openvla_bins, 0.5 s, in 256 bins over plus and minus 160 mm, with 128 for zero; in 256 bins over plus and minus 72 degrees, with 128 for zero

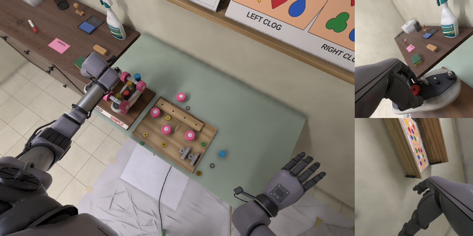R 368 165 547, 82 -18 54, 18 -82 -54, 96, tips 15 -12 123, 26 105 124, 5 106 125, -16 106 122, -40 102 103. L -377 -201 860, 1 36 93, 78 58 -23, 36, tips 15 -19 125, 23 -70 126, 5 -69 125, -11 -40 64, -27 -38 58. Base. Head 33 69. Camera 869, 0 -36 -93

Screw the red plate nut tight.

128 128 128 128 128 128 255 128 128 128 128 128 128 128 128 128 128 128 128 128 128 128 127 128 128 128 128 127 65 128 122 128 127 133 128 128 132 128 128 128 129 128 128 129 128 128 128 128 128
